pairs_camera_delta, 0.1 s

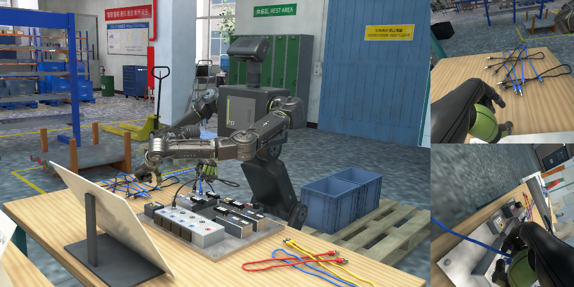R -46 162 1610, -20 98 -7, 84 14 -52, 5, tips 18 31 106, 19 59 107, 6 43 69, -10 42 60, -22 40 55. L -235 146 1520, 22 76 61, 86 14 -49, 15, tips 15 -26 124, 15 -69 126, 6 -43 74, -10 -40 66, -22 -38 59. Base. Camera 612, 3 -97 -23

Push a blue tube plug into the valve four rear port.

R: position x=+0 y=+0 z=+0 grip=+12 thumb thumb_x=-1 thumb_y=-7 thumb_z=+0 index index_x=-2 index_y=+11 index_z=+1 middle middle_x=+0 middle_y=+0 middle_z=+5 ring ring_x=+0 ring_y=+0 ring_z=+3 little little_x=+1 little_y=+0 little_z=+4 | L: position x=+0 y=+0 z=+0 thumb thumb_x=+0 thumb_y=+0 thumb_z=+0 index index_x=+0 index_y=+1 index_z=+0 middle middle_x=+0 middle_y=+0 middle_z=+0 ring ring_x=+0 ring_y=+0 ring_z=+0 little little_x=+0 little_y=+0 little_z=-1 | base forward=+0 left=+0 turn_left=+0.0
